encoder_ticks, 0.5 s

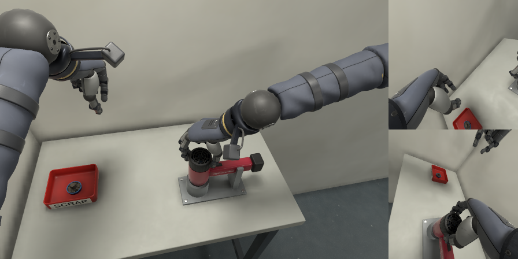R joints 110 36 -116 110 70 -45 55, 539 -64 153, -1 1 -100, 85 52 0, 50, tips 14 14 124, 24 78 125, 7 79 125, -10 42 56, -22 42 51. L joints 94 24 -70 63 82 -74 2, 692 100 298, 0 0 -100, -80 60 0, 12, tips 15 -27 124, 15 -66 125, 7 -44 75, -10 -40 66, -21 -39 59. Torso joints 657. Base. Camera 248 171 658, 55 -40 -73, -56 -83 4
3296,2452,727,3302,2845,1540,2674,50,14,14,124,24,78,125,7,79,125,-10,42,56,-22,42,51,3115,2319,1256,2768,2980,1206,2070,12,15,-27,124,15,-66,125,7,-44,75,-10,-40,66,-21,-39,59,657,0,0,2048

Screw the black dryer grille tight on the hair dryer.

3277,2266,771,3248,2825,1085,3365,35,17,36,120,23,67,123,6,66,122,-11,42,56,-21,42,51,3115,2319,1256,2768,2980,1205,2070,12,16,-28,124,16,-65,125,6,-43,74,-10,-40,66,-21,-39,59,657,0,0,2048
